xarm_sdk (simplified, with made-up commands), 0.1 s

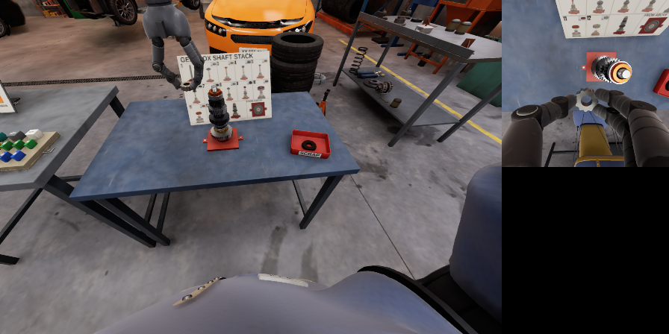R 685 166 289, -1 -3 -100, 0 -100 3, 29, tips 0 -26 176, 15 26 177, -15 25 177. Base. Camera 131 -6 525, 63 -4 -77, -6 -100 0
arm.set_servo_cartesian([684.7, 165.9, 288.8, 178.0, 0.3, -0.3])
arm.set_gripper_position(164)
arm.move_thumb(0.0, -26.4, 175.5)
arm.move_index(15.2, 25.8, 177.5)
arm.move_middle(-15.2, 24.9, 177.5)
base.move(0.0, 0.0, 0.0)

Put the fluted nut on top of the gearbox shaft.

arm.set_servo_cartesian([703.9, 131.5, 287.7, 178.1, 0.3, 22.7])
arm.set_gripper_position(81)
arm.move_thumb(0.0, -3.0, 166.6)
arm.move_index(15.2, 8.0, 171.6)
arm.move_middle(-15.2, 7.0, 171.6)
base.move(-0.1, 0.0, 0.0)
